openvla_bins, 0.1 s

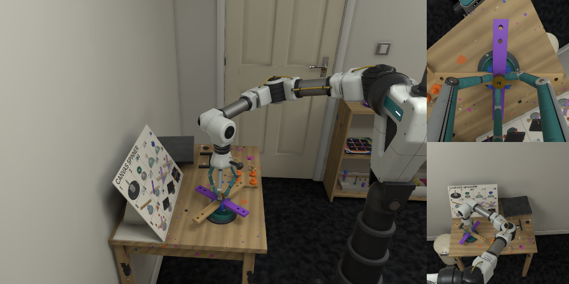R 31 207 1259, 0 87 50, -93 18 -31, 27, tips 0 -18 199, 19 11 200, -17 10 200. Base. Camera 900, 0 -87 -50

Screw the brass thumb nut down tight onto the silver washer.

128 128 127 128 153 142 37 128 128 128 125 126 127 131 126 127 128 128 128
